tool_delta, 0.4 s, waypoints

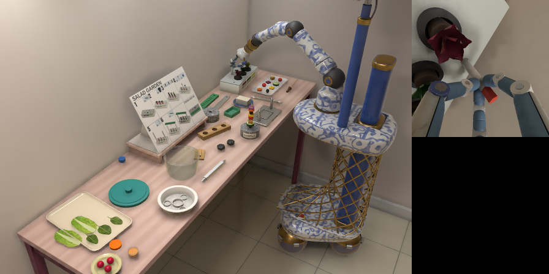R 177 1075 2498, -54 79 30, -70 -62 35, 9, tips 0 -10 144, 13 5 145, -13 5 145. Base. Camera 2074, 0 55 84, 100 0 0

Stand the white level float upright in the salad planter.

R501480525501500500491t500502499i490499495m510498496 B500500500
